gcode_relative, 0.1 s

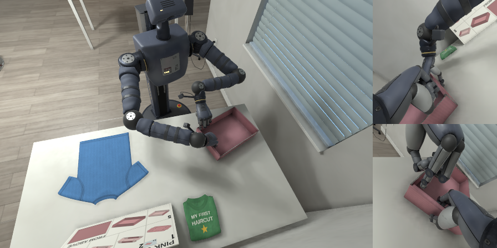R 590 -47 804, 0 0 -100, -8 100 0, 5, tips 16 39 123, 21 58 125, 4 58 125, -13 58 121, -28 56 109. L 514 -37 866, 37 -13 -92, -87 31 -39, 0, tips 21 -44 80, 17 -48 125, 6 -43 75, -10 -40 66, -22 -38 60. Base. Camera 856 -403 1677, -42 32 -85, 54 84 5

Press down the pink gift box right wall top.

T1 G91 G1 X0.0 Y0.0 Z0.0 A0.0 B0.0 C0.0 S0.0
T2 G91 G1 X-0.1 Y0.0 Z-2.2
